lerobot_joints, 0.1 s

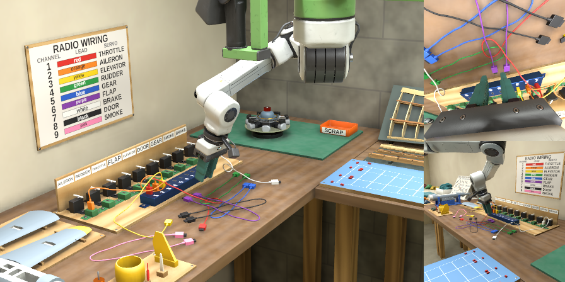R joints 56 91 -117 123 -126 63 -99, 718 -11 79, 34 -1 -94, 4 100 0, 28. Torso joints 507. Base. Camera -406 1360 756, 59 -74 -31, -79 -61 -3
{"j1.pos": 56.4, "j2.pos": 90.8, "j3.pos": -116.7, "j4.pos": 123.4, "j5.pos": -126.2, "j6.pos": 62.5, "j7.pos": -98.9, "grip.pos": 30, "t1.pos": 507.1, "forward.pos": 0.0, "left.pos": 0.0, "turn_left.pos": 0.0}

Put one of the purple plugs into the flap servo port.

{"j1.pos": 56.4, "j2.pos": 89.7, "j3.pos": -117.3, "j4.pos": 123.7, "j5.pos": -130.2, "j6.pos": 63.0, "j7.pos": -97.2, "grip.pos": 26, "t1.pos": 507.0, "forward.pos": 0.0, "left.pos": 0.0, "turn_left.pos": 0.0}
